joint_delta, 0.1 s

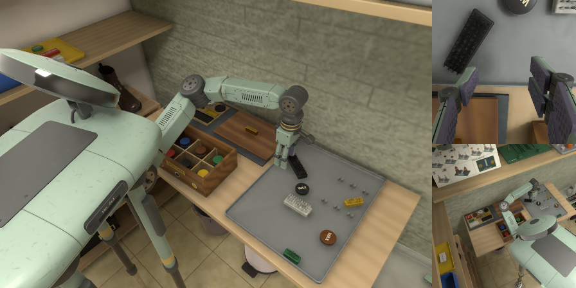R joints 9 112 82 89 68 98 6, 513 -438 106, 0 1 -100, -95 30 0, 60. Torso joints 593. Base. Camera -213 -560 864, 64 35 -69, 41 -91 -8

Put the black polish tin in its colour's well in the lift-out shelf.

R585500521442509499478500 B500500500
